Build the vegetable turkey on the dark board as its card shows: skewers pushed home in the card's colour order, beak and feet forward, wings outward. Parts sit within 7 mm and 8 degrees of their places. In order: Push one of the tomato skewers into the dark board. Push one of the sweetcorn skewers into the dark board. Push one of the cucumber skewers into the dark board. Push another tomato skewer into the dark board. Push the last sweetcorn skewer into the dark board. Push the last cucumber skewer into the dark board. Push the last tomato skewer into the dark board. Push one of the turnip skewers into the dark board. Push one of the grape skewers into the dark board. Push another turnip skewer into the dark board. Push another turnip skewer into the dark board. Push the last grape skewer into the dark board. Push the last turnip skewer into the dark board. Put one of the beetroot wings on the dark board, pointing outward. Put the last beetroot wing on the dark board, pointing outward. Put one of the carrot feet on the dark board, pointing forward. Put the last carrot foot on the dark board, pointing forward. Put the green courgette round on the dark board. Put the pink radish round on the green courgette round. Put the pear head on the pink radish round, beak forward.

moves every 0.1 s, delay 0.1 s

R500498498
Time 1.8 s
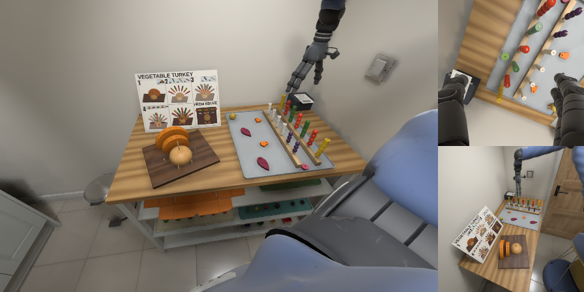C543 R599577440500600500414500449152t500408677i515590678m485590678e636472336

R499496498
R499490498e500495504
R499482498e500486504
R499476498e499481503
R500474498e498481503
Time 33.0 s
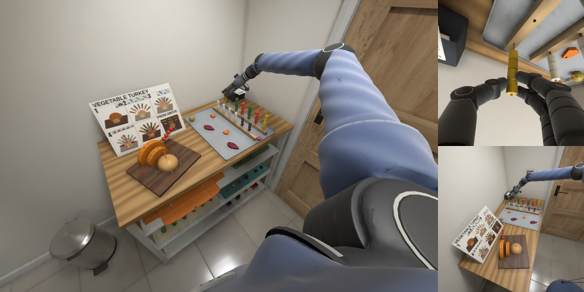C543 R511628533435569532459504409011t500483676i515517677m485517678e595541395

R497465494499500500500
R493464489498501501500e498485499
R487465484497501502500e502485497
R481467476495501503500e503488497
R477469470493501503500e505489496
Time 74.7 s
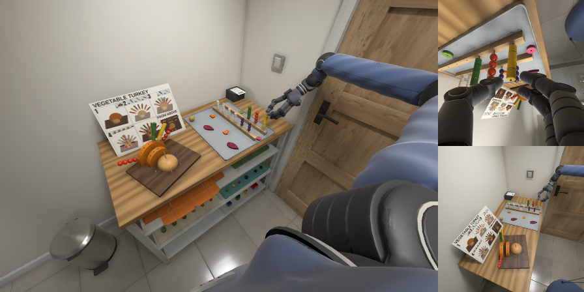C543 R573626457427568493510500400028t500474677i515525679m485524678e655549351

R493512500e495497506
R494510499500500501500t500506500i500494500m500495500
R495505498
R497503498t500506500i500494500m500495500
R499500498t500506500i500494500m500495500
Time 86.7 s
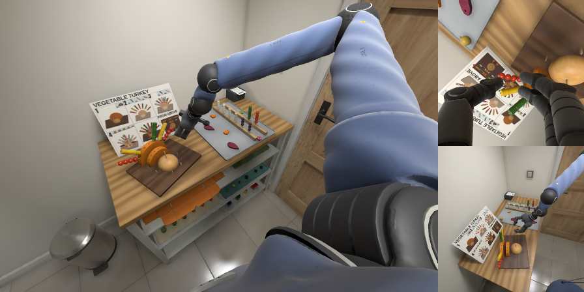C543 R455619414453575546476539411027t500474676i515524678m485524678e597519391

R544500527497505505500e557524474
R543501527497505505500e554523472
R543500527497504505500e549522471
R544500527497504504500
R544500528497505504500
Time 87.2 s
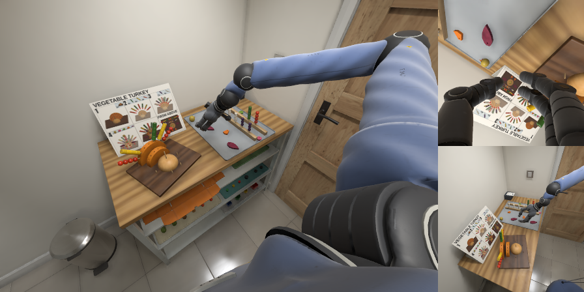C543 R479620430450574546464531412027t500474676i515524678m485524678e627531377

R544501527497505505500
R544500527497505505500
R544500528497505505500
R544500528497505505500
R544500527497505504500
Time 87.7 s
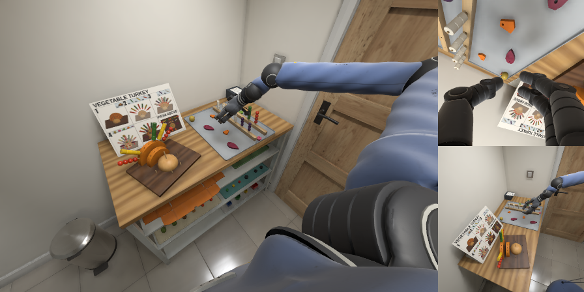C543 R504621446448572545454521414027t500474676i515524678m485524678e646543361

R543499527497505504500
R543500527497505505500
R544500527497505505500
R544500527497505504500
R544500527497505504500
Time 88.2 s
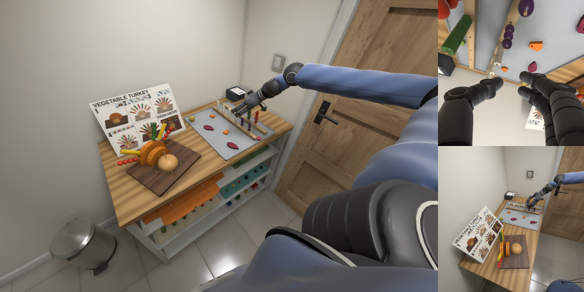C543 R529622462445570545445511417027t500474676i515524678m485524678e656550350

R543500526497505504500
R538500524498504504500
R530501520498504503500
R520501513499503502500
R510500507
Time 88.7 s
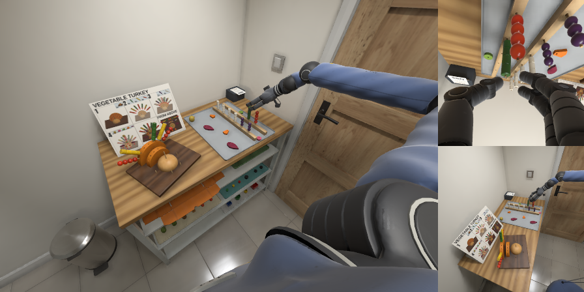C543 R550623477443569546438501421027t500474676i515524678m485524678e659552346

R504499502500501500500
hold
hold
hold
hold
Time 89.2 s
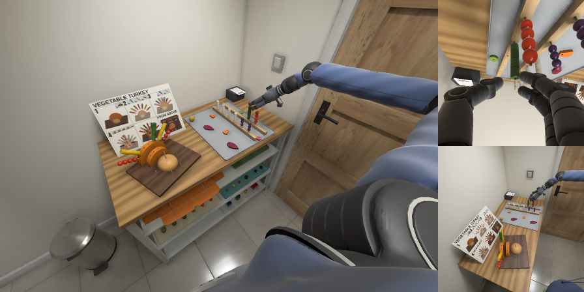C543 R553624479443568546437500422027t500474676i515524678m485524678e659552346

R499498499
hold
hold
R498501498
R496504498501500499500
R494509499
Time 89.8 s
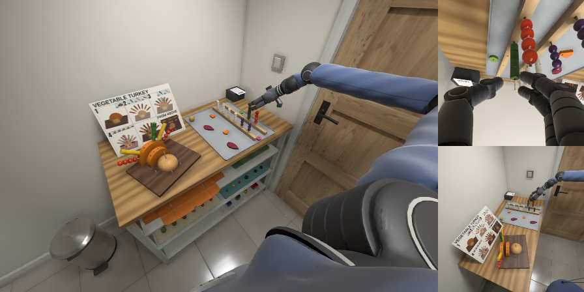C543 R553624479444568546437500422027t500474676i515524678m485524678e659552346

R493512500502501498500
R493512501
R494510502501500499500t500504500i500496500m500496500
R496507501t500505500
R498504500t500505500i500496500m500496500
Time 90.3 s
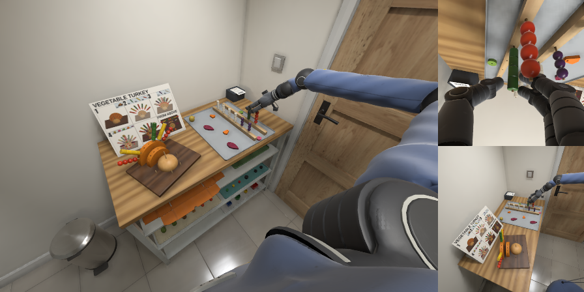C543 R549631480446569548437504423024t500476676i515523678m485523678e657552349

R499501499t500505500i500496500m500496500
Rt500505500i500496500m500496500
Rt500505500i500496500m500496500
Rt500499500i500499500m500501500
Rt500508497i500494498m500494498
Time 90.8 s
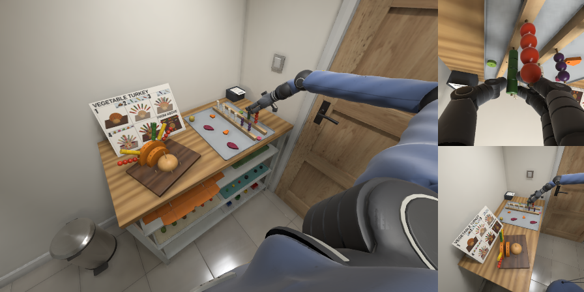C543 R549632481446569548437504423014t500482677i515518678m485519678e656552349

Rt500517492i500487495m500487495
Rt500524488i500482492m500481492
Rt500522489
R499496498i500482493
R499495498
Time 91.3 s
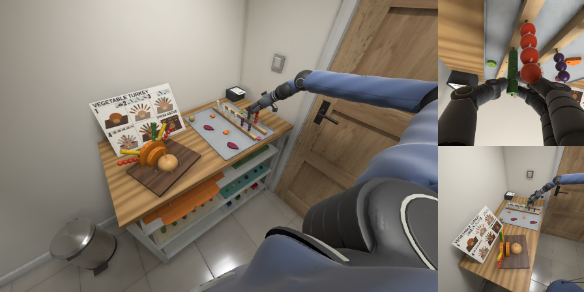C543 R549632480446569548437504423010t500484676i515517677m485517677e656552349

R499492499
R499488499
R499480498
R499472498
R497467497
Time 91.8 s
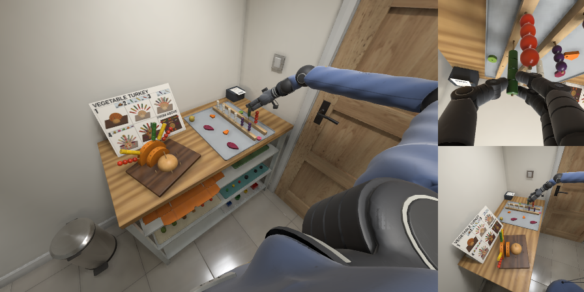C543 R549626480446569548437504423010t500484676i515517677m485517677e657551349

R494465496
R487466491
R478469486501499499500
R468473480502499498500
R461477475502499498500
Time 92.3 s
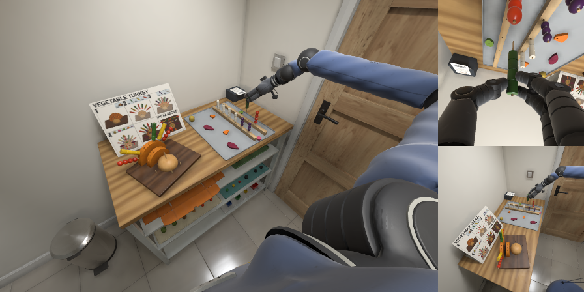C543 R542609476446569549437505422010t500484676i515517678m485517677e657550348

R458482472502499498500
R457488471502499499500e491492509
R456492471502499499500
R455496470502499498500
R455499470501499498500
